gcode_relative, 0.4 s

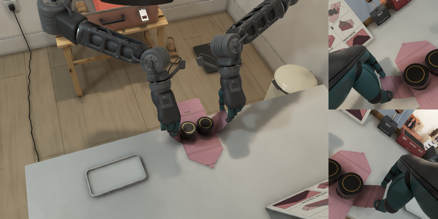R 633 130 911, 1 0 -100, 95 31 1, 22, tips 14 20 124, 15 69 125, 6 45 63, -10 43 56. L 578 310 909, 1 0 -100, -95 -30 -1, 22, tips 14 -19 124, 15 -68 125, 7 -45 63, -10 -43 56. Base. Camera 1182 97 1723, -61 1 -80, 0 100 1

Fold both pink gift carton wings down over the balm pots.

T1 G91 G1 X0.6 Y0.5 Z0.0 A0.0 B0.0 C0.0 S33.8
T1 M100 (thumb) -0.4 -15.9 1.4
T1 M100 (index) -1.3 20.9 2.2
T1 M100 (middle) 0.0 -1.6 9.9
T1 M100 (ring) 0.0 -2.8 8.4
T2 G91 G1 X0.0 Y0.0 Z0.0 A0.0 B0.0 C0.0 S34.6
T2 M100 (thumb) -0.6 15.5 1.2
T2 M100 (index) -1.1 -19.8 2.0
T2 M100 (middle) 0.0 0.8 8.1
T2 M100 (ring) 0.0 1.2 8.3
